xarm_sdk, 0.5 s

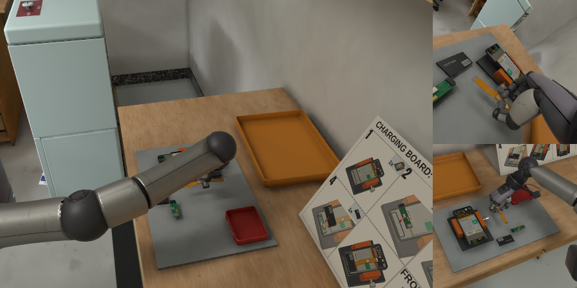R 579 -70 872, -2 3 -100, 5 100 3, 2, tips 15 27 90, 16 45 92, 6 37 55, -8 36 49. Base. Camera 383 -870 1574, 22 78 -58, 96 -27 1
arm.set_servo_cartesian([578.9, -70.3, 871.6, 178.5, -1.2, 177.4])
arm.set_gripper_position(19)
arm.move_thumb(14.5, 26.9, 90.0)
arm.move_index(15.6, 45.1, 91.9)
arm.move_middle(5.6, 37.4, 55.0)
arm.move_ring(-8.5, 35.7, 48.7)
base.move(0.0, 0.0, 0.0)

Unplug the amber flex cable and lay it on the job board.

arm.set_servo_cartesian([582.6, -93.1, 829.1, 178.2, -1.7, 177.7])
arm.set_gripper_position(0)
arm.move_thumb(14.8, 31.0, 88.1)
arm.move_index(16.2, 40.6, 89.4)
arm.move_ring(-8.4, 35.7, 48.6)
base.move(0.0, 0.1, 0.0)
